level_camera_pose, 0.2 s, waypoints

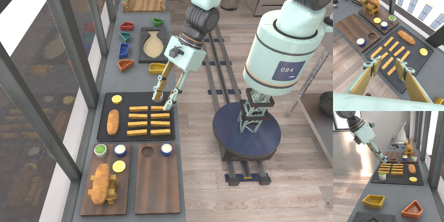R -10 688 640, -39 86 -32, -63 0 78, 57. Camera 793, 0 76 64, 100 -1 0
R498672410461586468437500578057

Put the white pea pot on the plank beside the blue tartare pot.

R495673423465587465429500570057
